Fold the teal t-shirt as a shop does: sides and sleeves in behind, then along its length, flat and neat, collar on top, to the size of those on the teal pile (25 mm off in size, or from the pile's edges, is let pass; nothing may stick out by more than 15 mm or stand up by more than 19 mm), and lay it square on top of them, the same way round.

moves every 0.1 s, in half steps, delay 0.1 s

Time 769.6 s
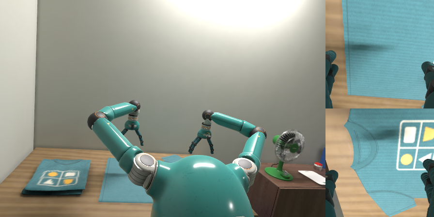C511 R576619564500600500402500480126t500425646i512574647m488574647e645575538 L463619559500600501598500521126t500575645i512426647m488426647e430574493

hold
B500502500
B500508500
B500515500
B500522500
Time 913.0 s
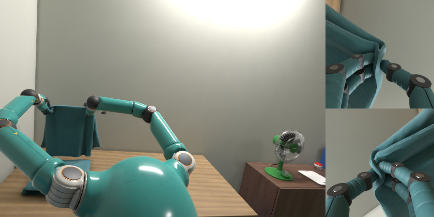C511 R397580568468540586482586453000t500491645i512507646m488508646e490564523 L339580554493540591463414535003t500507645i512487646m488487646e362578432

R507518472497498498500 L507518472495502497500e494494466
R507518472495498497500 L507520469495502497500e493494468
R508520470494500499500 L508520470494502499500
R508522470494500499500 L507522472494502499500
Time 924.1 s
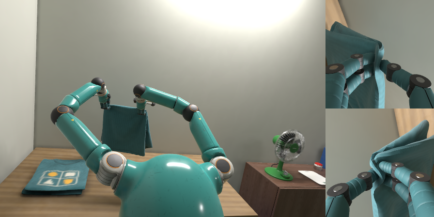C511 R479570579509562578493579439000t500491645i512507646m488508646e545554522 L420570586509562578508421561003t500507645i512486646m488487646e398568476

hold
hold
hold
hold
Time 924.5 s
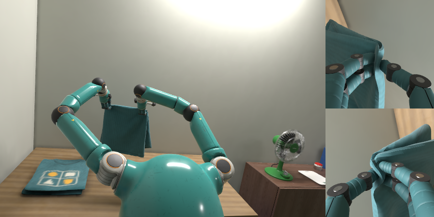C511 R478570578509561578493579439000t500491645i512507646m488508646e544554522 L419570586510562578508421561003t500507645i512486646m488487646e398568475

hold
hold
hold
hold
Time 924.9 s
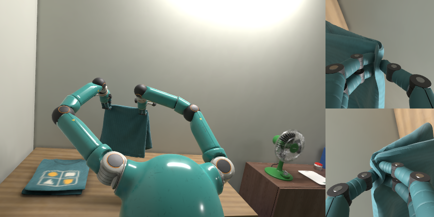C511 R478570578509561578493579439000t500491645i512507646m488508646e544554522 L419570586510562578508421561003t500507645i512486646m488487646e398568476

hold
hold
hold
hold
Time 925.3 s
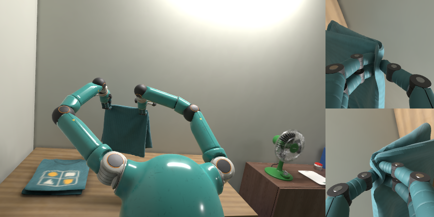C511 R478570579509561578493579439000t500491645i512507646m488508646e544554522 L419570586510562578508421561003t500507645i512486646m488487646e398568476

hold
hold
hold
hold
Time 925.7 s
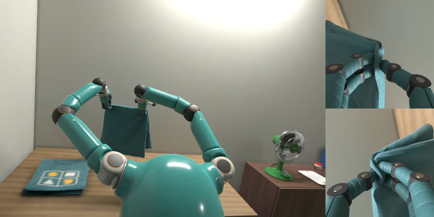C511 R478570579509561578493579439000t500491645i512507646m488508646e544554522 L419570586510562578508421561003t500507645i512486646m488487646e398568476

hold
hold
hold
hold
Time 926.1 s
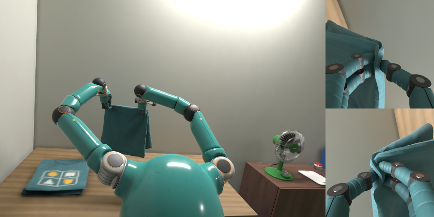C511 R478570579509561578493579439000t500491645i512507646m488508646e544554522 L419570586510562578508421561003t500507645i512486646m488487646e398568476

hold
hold
hold
hold
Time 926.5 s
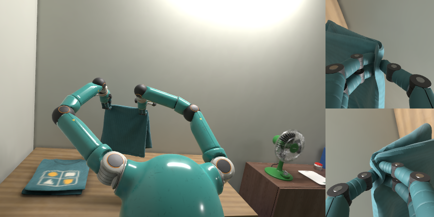C511 R478570579509561578493579439000t500491645i512507646m488508646e544554522 L419570586510562578508421561003t500507645i512486646m488487646e398568476

hold
hold
hold
hold
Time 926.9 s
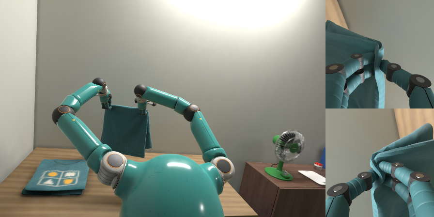C511 R478570579509561578493579439000t500491645i512507646m488508646e544554522 L419570586510562578508421561003t500507645i512486646m488487646e398568476

hold
hold
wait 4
R506500506 L508500507
R515500511500502500500 L515502514
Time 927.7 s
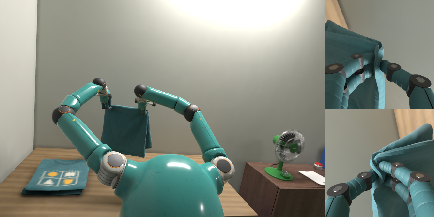C511 R478570579509561578493579439000t500491645i512507646m488508646e544554522 L419570586510562578508421561003t500507645i512486646m488487646e398568476

R520500517 L522502518503502499500
R524500519 L524500519
R526500520503500499500 L527500518
R527500521 L530500520
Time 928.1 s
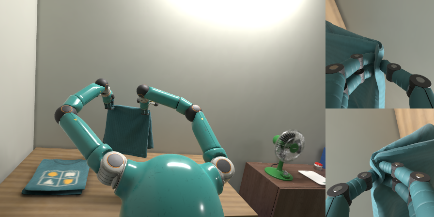C511 R483570582510561578492579439000t500491645i512507646m488508646e549554524 L424570590511561579508421560003t500507645i512486646m488487646e400567480

R532502521 L529502522502500501500
R532502521502500501500 L531502523
R532502521 L532502521503500499500
R533502519503500499500 L534502520
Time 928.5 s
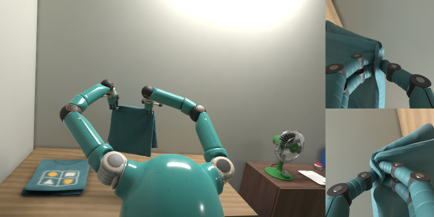C511 R489571586510560579492580440000t500491645i512507646m488508646e554554527 L430571594510560579508420560003t500507645i512486646m488487646e403567483

R534502520 L535502519
R535502519 L535502519502500501500
R535504519e534498506 L534504518
R535504516503500499500 L535506516503500499500
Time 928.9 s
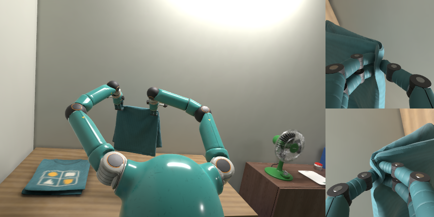C511 R496571591510559580493581441000t500491645i512507646m488508646e562555529 L438571598510559580508419559003t500507645i512486646m488487646e407566488

R534506513 L534506513
R532512512 L532510512e515492511
R530514513 L532514512
R531514511502502501500 L529514510502500501500
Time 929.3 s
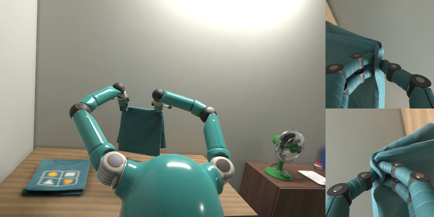C511 R504573594510558581493581442000t500491645i512507646m488508646e569555531 L445573602511558581507419558003t500507645i512486646m488487646e410565491

R527516509 L527518509
R524514507 L525516508
R522512506 L520514505501500498500
R519510504 L516510505
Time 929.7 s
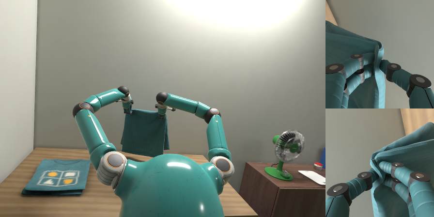C511 R510576596511558581492582443000t500491645i512507646m488508646e575557532 L451576604510558581508418557003t500507645i512486646m488487646e413565493

R511506502501500498500 L510506503
hold
R500500500
hold
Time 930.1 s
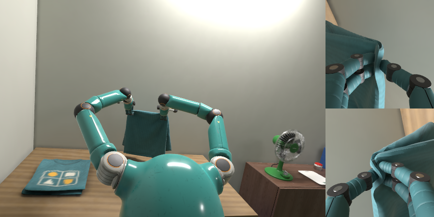C511 R512578597511557581493582443000t500491645i512507646m488508646e578558533 L454578604511557581507418557003t500507645i512486646m488487646e413566494

hold
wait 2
R498500499
hold
hold
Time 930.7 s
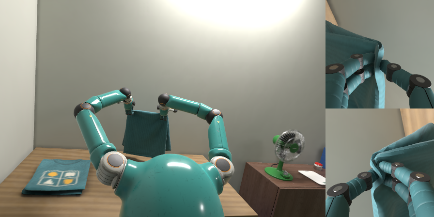C511 R512578597511557581493582443000t500491645i512507646m488508646e578558533 L454578604511557581507418557003t500507645i512486646m488487646e413566494

hold
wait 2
R500508496499498502500 L500510496
R502518492 L501520491499500502500
R502522489499500502500 L500522488
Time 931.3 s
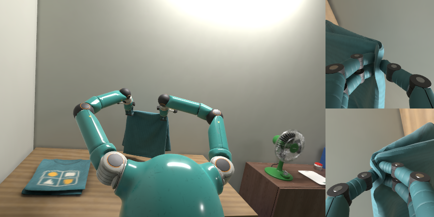C511 R512579596510558581493582443000t500491645i512507646m488508646e578558533 L454579604511558581507418557003t500507645i512486646m488487646e413566494

R498520487497500501500 L499520486497500501500
R497514482 L498516480
R498510476497500501500 L495510476497500501500
R498506468496500500500 L497506470495500501500
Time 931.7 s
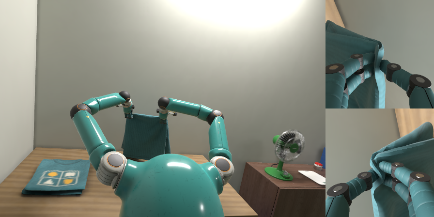C511 R512583593510559580492581441000t500491645i512507646m488508646e580559534 L453583600510559580507419558003t500507645i512486646m488487646e410567492

R496506463496500500500e498488492 L496504463
R496506460496502500500 L496504460495500501500
R496504460495502501500 L494506459495500501500
R495508462495500501500 L496508460495502501500
